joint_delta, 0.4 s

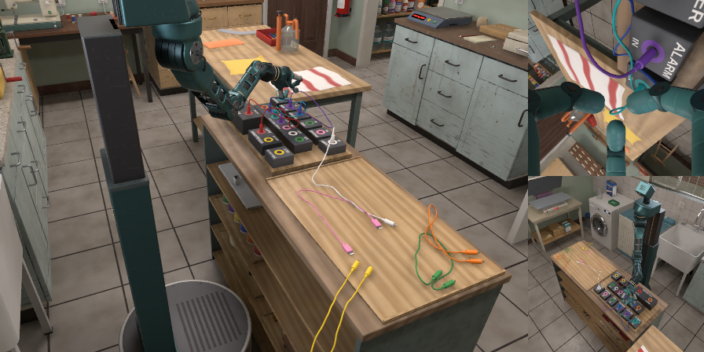R joints -43 36 70 -51 -48 -87, 629 418 1031, 57 50 -65, -82 43 -38, 24, tips 0 -20 136, 17 10 136, -18 10 137. Torso joints 734. Base. Camera -170 -1155 1717, 34 77 -54, 92 -39 1

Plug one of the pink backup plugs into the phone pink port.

R500494529495479514502t500498500i502501501m499501500 B500500500
